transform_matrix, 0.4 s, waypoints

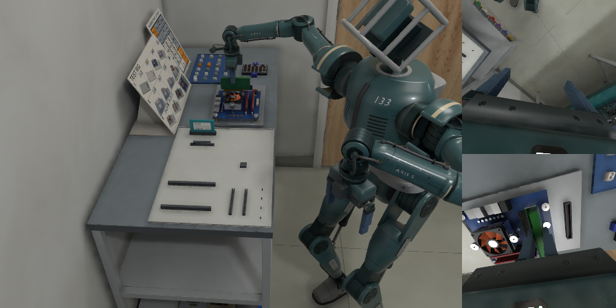R 169 -730 959, -1 0 -100, -58 -82 0, 16. L 413 262 1115, 0 0 -100, 0 100 0, 110. Base. Camera 1015 811 1916, -37 -70 -62, -87 50 -4
right matrix: 0.818 -0.575 -0.007 0.169 -0.575 -0.818 0.005 -0.730 -0.009 0.000 -1.000 0.959; gripper: 0.016
left matrix: -1.000 0.000 0.000 0.413 0.000 1.000 0.000 0.262 0.000 0.000 -1.000 1.115; gripper: 0.110
base: 0.000 0.000 0.000

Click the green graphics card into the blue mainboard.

right matrix: 0.823 -0.568 -0.007 0.169 -0.568 -0.823 0.005 -0.730 -0.009 0.000 -1.000 0.952; gripper: 0.000
